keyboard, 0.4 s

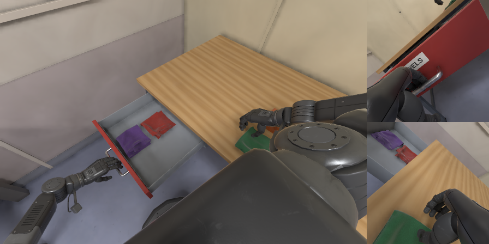R 277 556 342, 0 100 0, -70 0 72, 34, tips 15 23 124, 21 72 125, 4 72 125, -13 72 122, -28 74 109. L -318 741 226, 31 91 29, -67 42 -61, 56, tips 15 -11 124, 21 -82 126, 4 -82 125, -13 -83 122, -28 -85 109. Base. Head -34 54. Camera 1414, 1 82 57, 100 -1 0

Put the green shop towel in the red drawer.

R> d3 f11 s4 x1
